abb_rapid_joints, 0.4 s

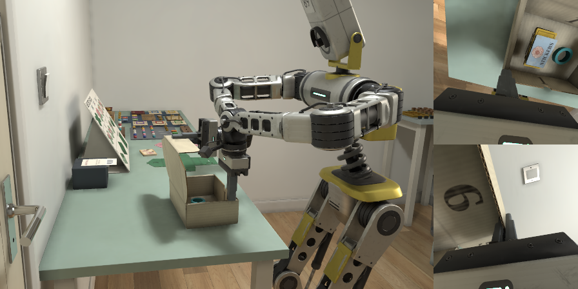R joints 87 20 -113 110 -12 -91 22, 549 -32 208, 100 4 1, -1 0 100, 2. L joints 86 38 -94 105 85 -84 69, 426 131 83, 1 0 -100, 3 -100 0, 0. Torso joints 404. Base. Camera 761 1150 497, -27 -93 -25, -96 27 3
T_ROB_R: MoveAbsJ [86.9,20.2,-113.0,110.0,-12.1,-90.6,21.7], vmax, fine, tool0;
T_ROB_R: g_MoveTo 2.1;
T_ROB_L: MoveAbsJ [86.4,37.6,-94.4,104.6,85.4,-84.2,69.0], vmax, fine, tool0;
T_ROB_L: g_MoveTo 0.0;
Set_torso [403.8];
Set_base [0.0,0.0,0.0];

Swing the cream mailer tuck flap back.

T_ROB_R: MoveAbsJ [81.8,15.2,-120.7,98.4,-31.1,-96.8,30.0], vmax, fine, tool0;
T_ROB_R: g_MoveTo 24.1;
T_ROB_L: MoveAbsJ [85.7,37.5,-94.9,104.2,85.0,-83.8,68.8], vmax, fine, tool0;
Set_torso [402.2];
